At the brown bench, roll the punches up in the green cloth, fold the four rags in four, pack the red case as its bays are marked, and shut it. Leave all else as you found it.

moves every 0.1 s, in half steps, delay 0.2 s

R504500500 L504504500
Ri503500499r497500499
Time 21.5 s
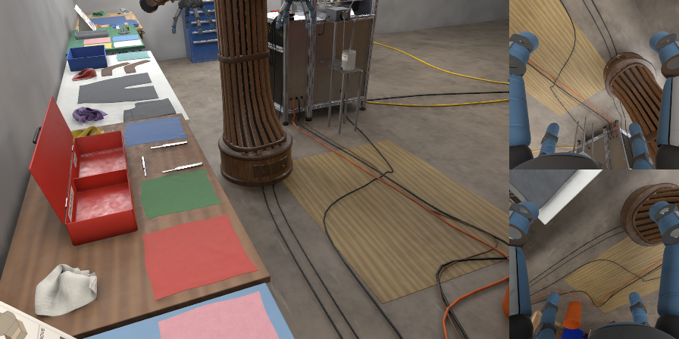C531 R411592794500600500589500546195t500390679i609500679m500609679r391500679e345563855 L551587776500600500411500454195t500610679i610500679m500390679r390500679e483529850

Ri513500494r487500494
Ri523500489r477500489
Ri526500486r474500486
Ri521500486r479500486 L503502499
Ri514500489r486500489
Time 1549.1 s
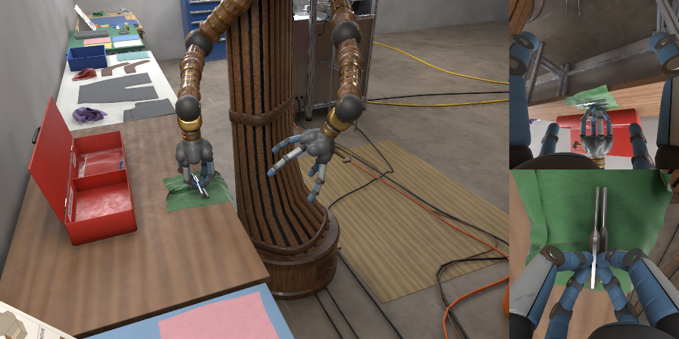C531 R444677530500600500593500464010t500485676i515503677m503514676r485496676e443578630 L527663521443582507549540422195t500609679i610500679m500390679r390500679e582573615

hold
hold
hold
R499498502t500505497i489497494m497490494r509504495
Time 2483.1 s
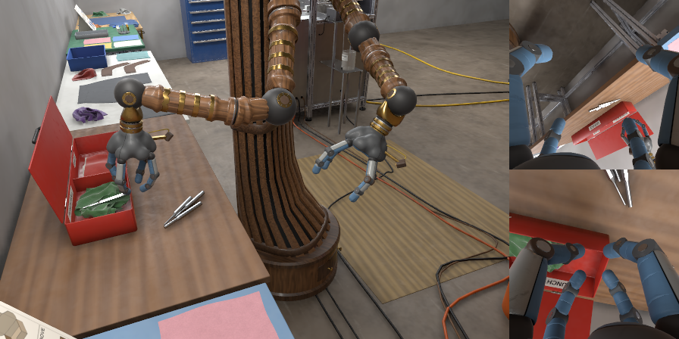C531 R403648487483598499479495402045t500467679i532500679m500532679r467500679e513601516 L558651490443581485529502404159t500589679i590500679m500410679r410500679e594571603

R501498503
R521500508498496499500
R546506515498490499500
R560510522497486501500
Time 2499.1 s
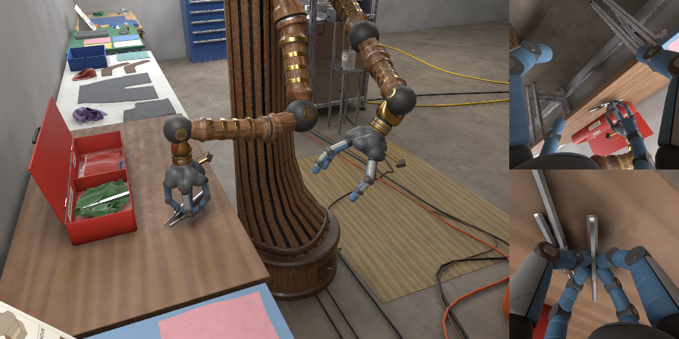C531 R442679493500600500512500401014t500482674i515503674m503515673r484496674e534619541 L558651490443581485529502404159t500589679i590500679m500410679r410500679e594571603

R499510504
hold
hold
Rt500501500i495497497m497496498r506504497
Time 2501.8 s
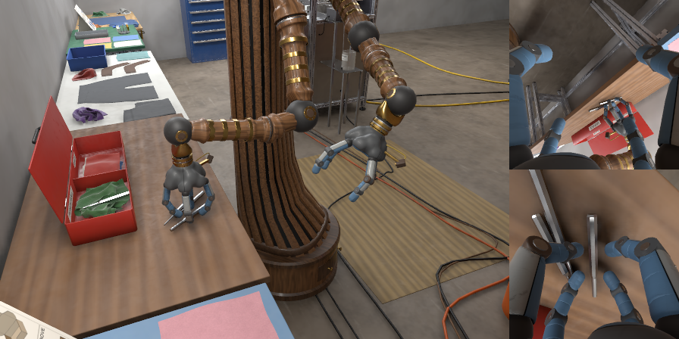C531 R442680493500600500512500401051t500465678i535500679m500535679r465500679e534619541 L558651490443581485529502404159t500589679i590500679m500410679r410500679e594571603

hold
hold
Rt500502500i497500500m500498500r502500500
Ri496500499m500497499r503500499
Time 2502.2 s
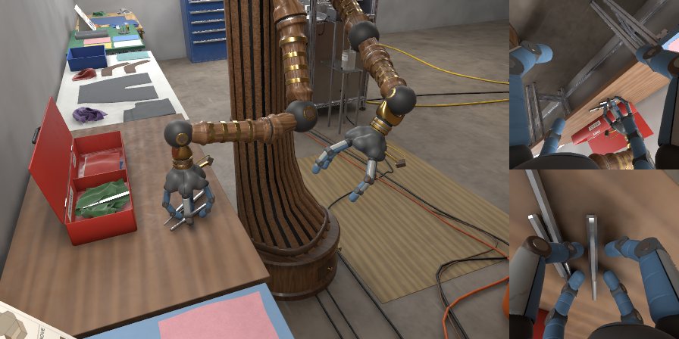C531 R442681493500600500512500401051t500465678i535500679m500535679r465500679e534619541 L558651490443581485529502404159t500589679i590500679m500410679r410500679e594571603

Rt500507498i489500496m500489496r511500496
Rt500513494i481500491m500481491r519500491
Rt500514494i480500491m500480491r520500491
Rt500496502i506500503m500506503r494500503
Rt500495503i506500504m499506504r495501504
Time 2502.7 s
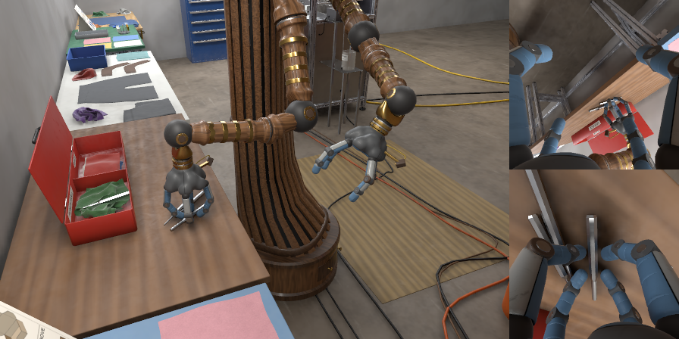C531 R442682493500600500512500401033t500473676i524500675m500525675r475500675e534619541 L558651490443581485529502404159t500589679i590500679m500410679r410500679e594571603

Rt500502500i498500500m499497500r503501500
Rt500510496i487500494m500487494r513500494
Rr512500494
Rt500494503i507500504m499506504r494501504
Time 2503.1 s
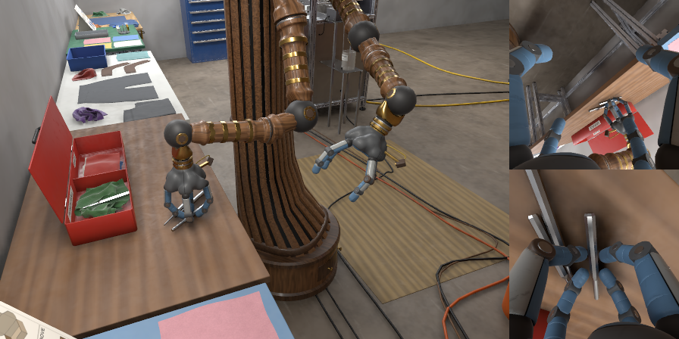C531 R442681493500600500512500401033t500473676i524500676m500525676r475500676e534619541 L558651490443581485529502404159t500589679i590500679m500410679r410500679e594571603

Rt500495503i504499503m498503503r497502502
R499500504t500497502i503499502m498502501r499501501
Rm499500500r501500500
R499502504t500501500
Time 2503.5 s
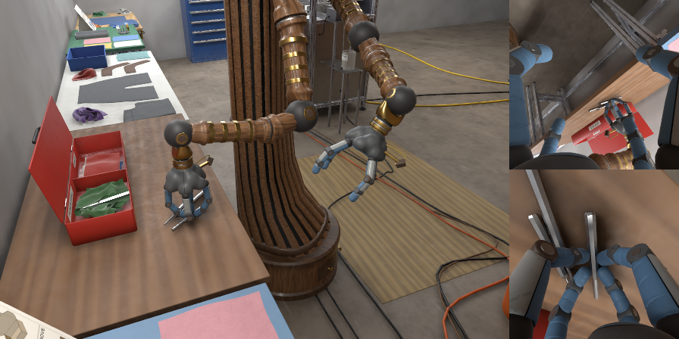C531 R442681493500600500512500401026t500475676i520500675m500521676r479500675e534619541 L558651490443581485529502404159t500589679i590500679m500410679r410500679e594571603

hold
R499502502m500499500
R499504502
Rt500501500i499500500r501501500
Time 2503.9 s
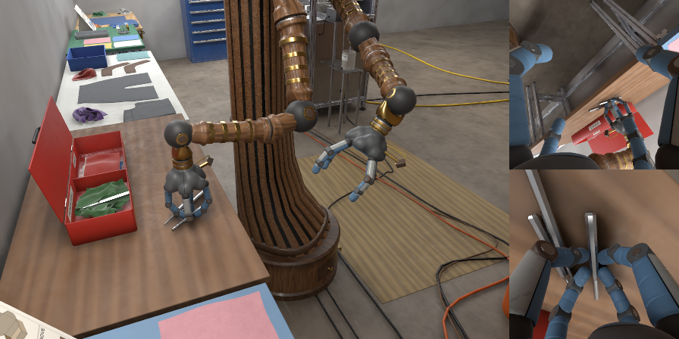C531 R442682493500600500512500401026t500476676i520500675m500521675r480500675e534620541 L558651490443581485529502404159t500589679i590500679m500410679r410500679e594571603

R501504503t500502500i498500500m498497499r502501499
Rt500502499i497499499m498496498r504501498
R499504502t500503499i496499499m498494498r505501498
Rt500504499i495499498m498493497r506501497
Rt500504498i494499497m498492496r507501497
Rt500505498i493499497m498491496r508501497
Rt500506497i492499496m498490495r508501496
R499502502i491499495m497490495r509502495
R501498503
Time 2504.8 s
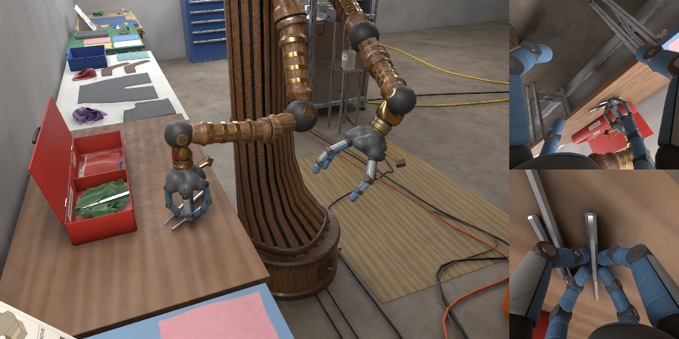C531 R442682493500600500512500401022t500478676i518501675m502519675r482499675e534620541 L558651490443581485529502404159t500589679i590500679m500410679r410500679e594571603

R501494503t500507496i490497495m496489494r510503494
R499492504t500508496i492496496
R499490504r510504495
R499486502i490498494m498490494r511502494
R499484502t500505497i489498493m498489493r512502493e502492488
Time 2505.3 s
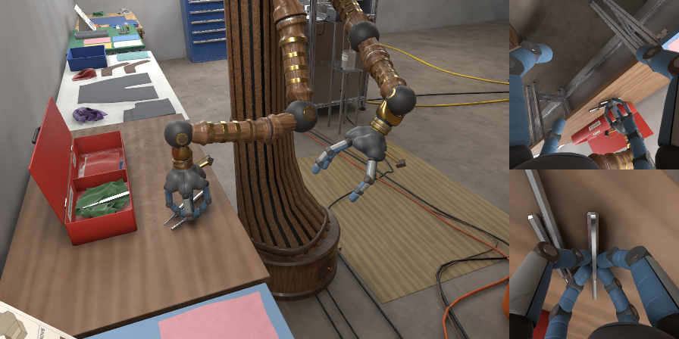C531 R442681493500600500512500401016t500481674i516502674m502517674r483498674e534620541 L558651490443581485529502404159t500589679i590500679m500410679r410500679e594571603

R499484504t500505497i488498492m498488493r513503492
Rt500506497i487497492m498488493r513504492
R499494502
hold
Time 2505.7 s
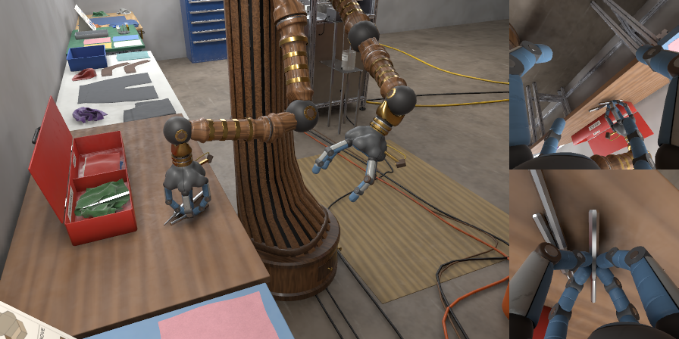C531 R442679493500600500512500401013t500483674i515503674m503515673r484496674e534619540 L558651490443581485529502404159t500589679i590500679m500410679r410500679e594571603

hold
R501506503
R501512503
R499514502m497489493r513504492
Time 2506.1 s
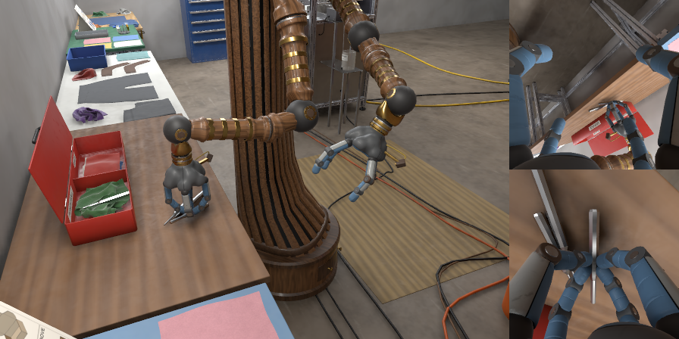C531 R442678493500600500512500401012t500483674i515503674m503515673r484496674e534619540 L558651490443581485529502404159t500589679i590500679m500410679r410500679e594571603

R499510504
R499506504
hold
hold
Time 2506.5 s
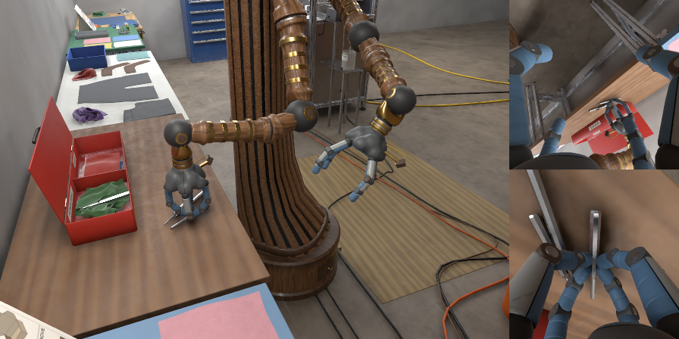C531 R442681493500600500512500401011t500484673i515504673m503515673r485495673e534619541 L558651490443581485529502404159t500589679i590500679m500410679r410500679e594571603

R499500502t500503498i490496494m497491495r510504494
R499498502t500497501i499496499m497500500r501504499
R501494503t500487504i513496504m497514504r487504504
R500492504t500484505i518496505m497518505r482504505
R499494504t500486504i518498505m499517505r483504505
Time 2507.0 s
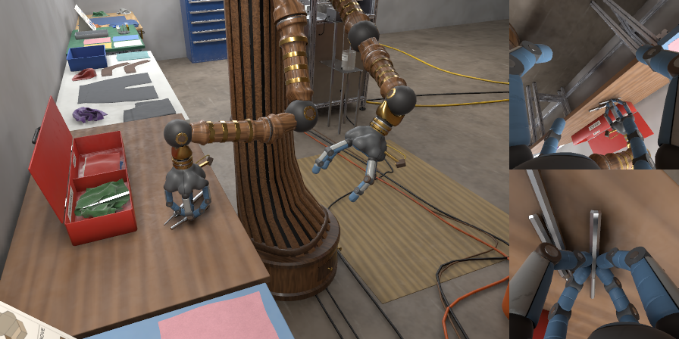C531 R442681493500600500512500401014t500482674i515503674m502515673r485495674e534619541 L558651490443581485529502404159t500589679i590500679m500410679r410500679e594571603

Rt500494502i509500503m500508503r491502503
Rt500499501i503500501r497501501
hold
R501498503t500499500
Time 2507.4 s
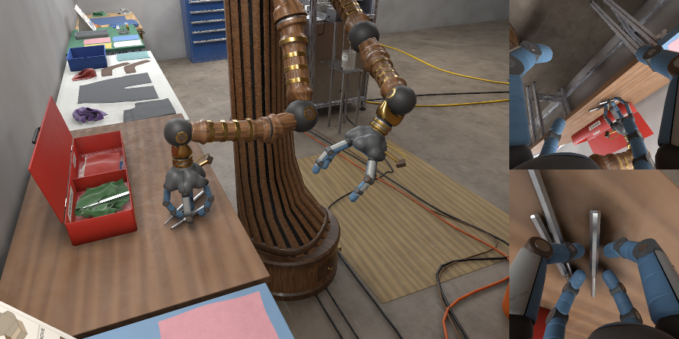C531 R442680493500600500512500401047t500467679i533500679m500533679r467500679e534619541 L558651490443581485529502404159t500589679i590500679m500410679r410500679e594571603

R504498506t500499500
R507498511i501500500m500501500r499500500
R506498513
R506498513
R504500508
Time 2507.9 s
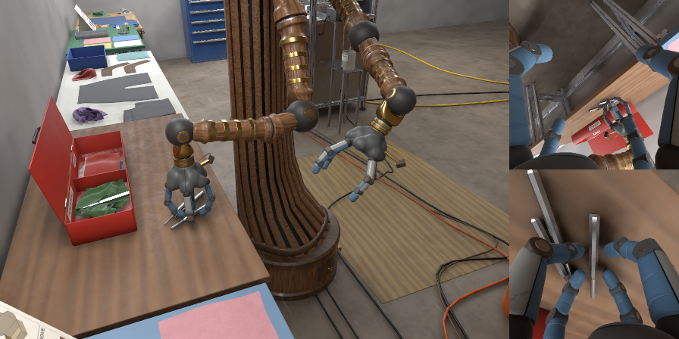C531 R443680494500600500512500401048t500466679i534500679m500533679r467500679e535620542 L558651490443581485529502404159t500589679i590500679m500410679r410500679e594571603

R500502504
R499504502
R499504502
hold
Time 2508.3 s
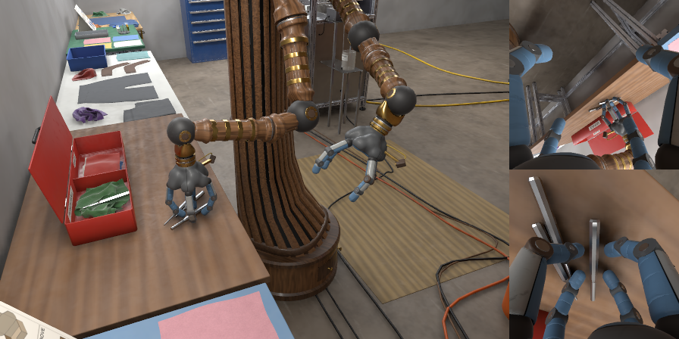C531 R444681495500600500512500401048t500466679i534500679m500534679r466500679e535620544 L558651490443581485529502404159t500589679i590500679m500410679r410500679e594571603

hold
Rt500502500i497500500m500497500r502500500
Rt500505498i493500497m500493497r506500497
Rt500509497i487500495m500487495r513500495
Rt500501500i500500501m500500501r500500501
Rt500499501i502500502m500502502r497500502
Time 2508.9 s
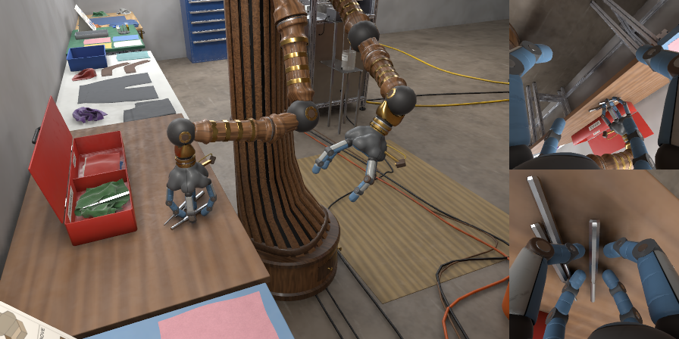C531 R444681495500600500512500401043t500468679i531500679m500531679r468500678e535620544 L558651490443581485529502404159t500589679i590500679m500410679r410500679e594571603

Rt500498501i502500501m500502501r497500501
Rt500504499i494500498m500494498r506500498
Rt500503501i498500501m500498501r503500501
Rt500502499i496500499m500496499r504500499
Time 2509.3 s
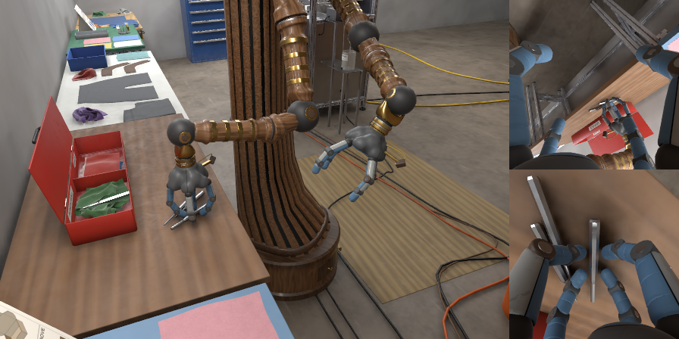C531 R444681495500600500512500401039t500471678i529500678m500529678r471500678e535620544 L558651490443581485529502404159t500589679i590500679m500410679r410500679e594571603

R499500504t500499501i501500501m500501501r498500501
Rt500502499i498500499m500498499r502500499
Rt500506498i493500497m500493497r507500497
R499500502t500502501i499500501m500499501r502500501
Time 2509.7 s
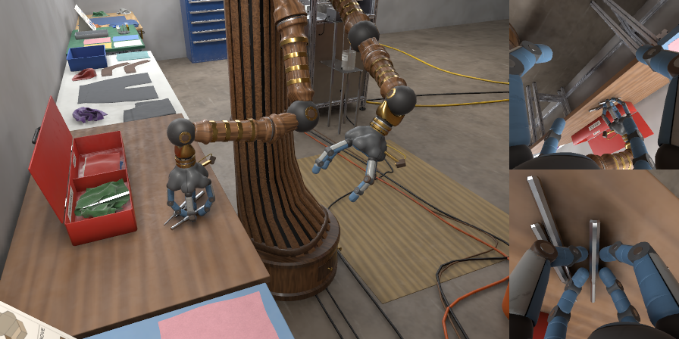C531 R444682495500600500512500401032t500473678i525500678m500525678r474500678e535621544 L558651490443581485529502404159t500589679i590500679m500410679r410500679e594571603

Rt500501500i497500499m500497499r503500499
Rt500505498i491500496m500491496r508500496
Rt500507495i487500493m500487493r512500493
Rt500507496r511501494
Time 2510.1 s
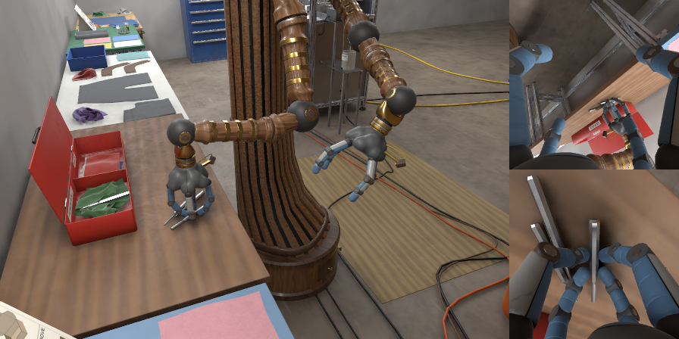C531 R444682495500600500512500401025t500477678i522500677m500522677r478499677e535621544 L558651490443581485529502404159t500589679i590500679m500410679r410500679e594571603

R501500503t500506496i493498496m498493496r508502496
R501504503t500504498i495496497m496496497r505504497
hold
Rt500503499i495495498
R499506502r506504497
Ri496494498m495495498r506505497
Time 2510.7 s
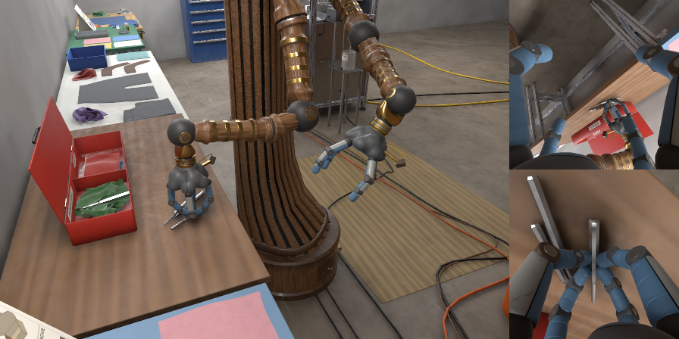C531 R444682495500600500512500401015t500481675i516502674m502516674r482498674e535621544 L558651490443581485529502404159t500589679i590500679m500410679r410500679e594571603

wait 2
R501502503t500504498i494493497m494494497r507506497
R501500503
R499498502e504496491
R499494502i492498495m498492495r508502495
R499490502
R499486504
